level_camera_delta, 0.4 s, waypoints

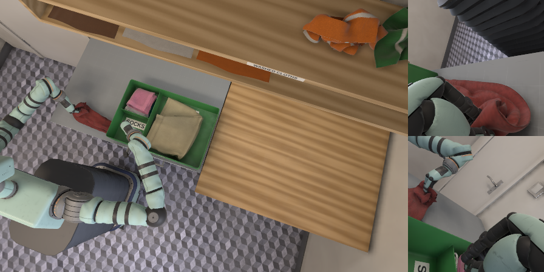R -365 1099 273, -19 95 25, -57 -31 76, 0, tips 10 36 102, 18 41 105, 3 42 105. L -703 1244 415, 4 98 21, -57 -15 81, 2, tips 13 -26 105, 18 -40 105, 4 -42 106. Base. Camera 2073, 0 98 21, 100 0 0

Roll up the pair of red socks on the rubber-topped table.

R500500500t500501499i500498500m500498499 L502493497515489514498t504465483i497520489m500512494 B500500500
